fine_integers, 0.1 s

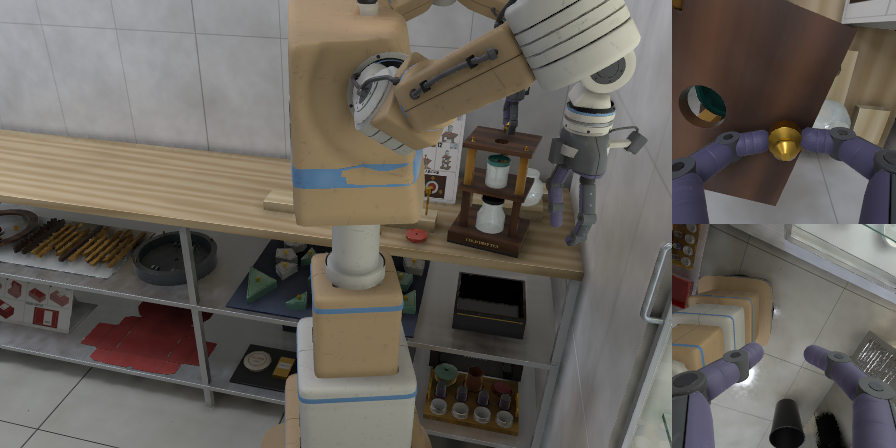R 265 -331 421, 0 0 -100, 3 -100 0, 33, tips 0 -25 146, 0 24 147. L 440 390 285, 0 0 -100, 18 98 0, 20, tips 0 19 130, 0 -17 130. Base. Camera -110 -1034 838, 6 87 -49, 100 -7 0
26462,-33129,42055,-31375,-518,-21,3285,0,-2510,14582,0,2435,14669,44048,39035,28535,2778,31286,4,1981,0,1940,12960,0,-1701,12987,0,0,0

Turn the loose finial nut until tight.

26454,-33143,42055,-31377,-517,-28,3291,0,-2576,14583,0,2435,14663,43972,39046,28544,10928,29457,-15,486,0,1363,12674,0,-887,12594,4,-1,-3
